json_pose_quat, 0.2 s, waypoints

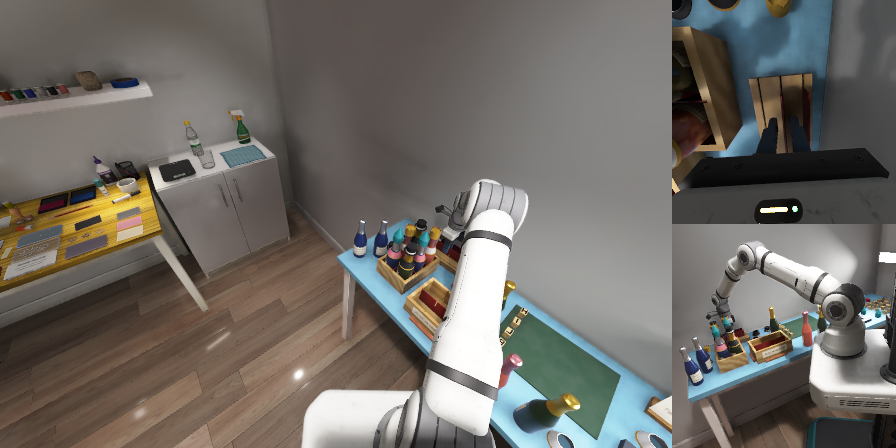R 679 -283 54, 1 -1 -100, 63 -77 1, 17. Base. Head 1 42. Camera 8 151 775, 75 1 -66, 2 -100 0
{"arm": {"position": [0.679, -0.283, 0.054], "rotation": [0.003, 0.942, 0.337, 0.002], "gripper": 0.017}, "base": [0.000, 0.000, 0.000], "head": [0.015, 0.726]}

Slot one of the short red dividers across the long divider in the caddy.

{"arm": {"position": [0.679, -0.284, 0.054], "gripper": 0.000}, "base": [0.001, 0.000, 0.000]}
